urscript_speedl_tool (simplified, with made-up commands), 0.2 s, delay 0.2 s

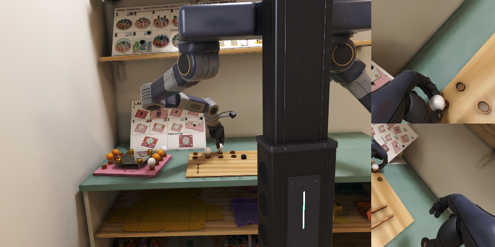R 531 206 1262, -5 99 13, -33 -14 93, 50, tips 15 14 124, 24 79 126, 6 79 125, -10 41 66, -22 39 60. L 145 404 1389, 0 100 0, -32 0 -95, 26, tips 14 -24 124, 24 -65 126, 6 -66 125, -10 -40 63, -21 -39 57. Base. Camera 460, -1 20 98, 100 6 0

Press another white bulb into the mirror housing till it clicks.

right: speedl(in_tool([0.000, 0.000, 0.000, 0.00, 0.00, 0.00]), a=5)
right: rq_move(122)
right: set_thumb([0.000, 0.000, 0.000])
right: set_index([0.000, 0.000, 0.000])
right: set_middle([0.000, 0.000, 0.000])
right: set_ring([0.000, 0.000, 0.000])
right: set_little([0.000, 0.000, 0.000])
left: speedl(in_tool([-0.061, 0.017, -0.111, -0.01, 0.00, -0.13]), a=5)
left: rq_move(224)
left: set_thumb([0.004, 0.001, 0.005])
left: set_index([0.000, 0.000, 0.000])
left: set_middle([0.000, 0.000, 0.000])
left: set_ring([0.000, 0.000, -0.006])
left: set_little([-0.001, 0.001, -0.006])
set_base([0.000, 0.000, 0.00])
